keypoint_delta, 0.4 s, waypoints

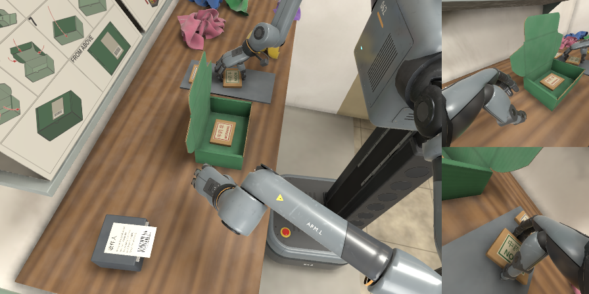R 52 784 871, -4 99 10, -100 -3 -5, 71, tips 17 -5 124, 27 83 125, 6 81 124, -16 81 121. L 12 669 355, 24 86 45, 86 3 -51, 47, tips 17 -15 124, 26 -79 125, 6 -78 124, -15 -79 121. Base. Camera 808, 2 83 56, 100 -2 0

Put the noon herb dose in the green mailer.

R503465495489499498519502502t501514503i499485499m500490499r501491500 L500500501503500497496500501t500501500i500500500m500500500r500500500 B500500500
